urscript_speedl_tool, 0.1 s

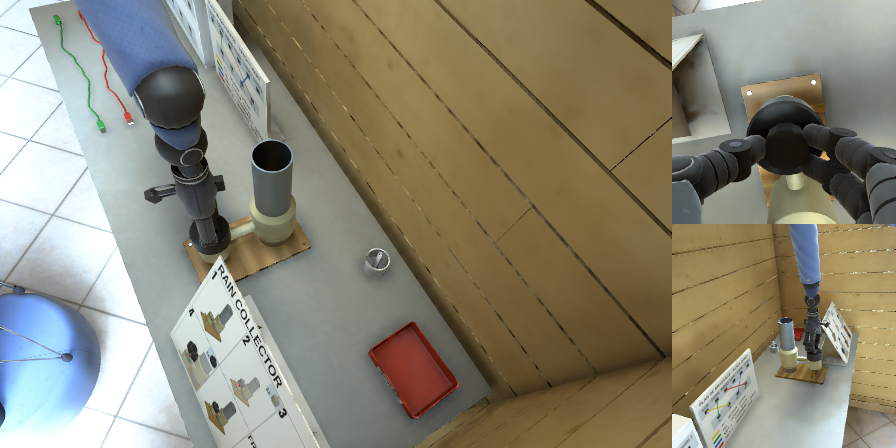R -175 787 426, 1 100 0, -29 0 96, 30, tips 0 -27 176, 15 26 177, -15 26 177. Base. Camera 971, 10 87 49, 99 -12 0

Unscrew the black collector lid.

speedl(in_tool([-0.006, -0.002, -0.001, 0.06, -0.04, -1.87]), a=5)
rq_move(229)
set_thumb([0.000, -0.026, 0.009])
set_index([0.000, 0.017, 0.001])
set_middle([0.000, 0.019, 0.010])
set_base([0.000, 0.000, 0.00])
